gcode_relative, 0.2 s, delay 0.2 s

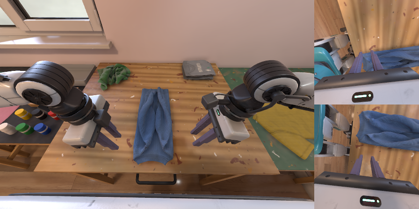R 313 -135 922, 0 25 -97, 100 0 0, 31. L 297 148 922, 0 -18 -98, 100 0 0, 31. Base. Camera 146 1 1307, 63 1 -77, 1 -100 0

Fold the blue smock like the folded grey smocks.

T1 G91 G1 X-9.9 Y22.7 Z-11.6
T2 G91 G1 X-5.3 Y-15.7 Z-11.7 A0.1 B0.0 C0.5 S31.4
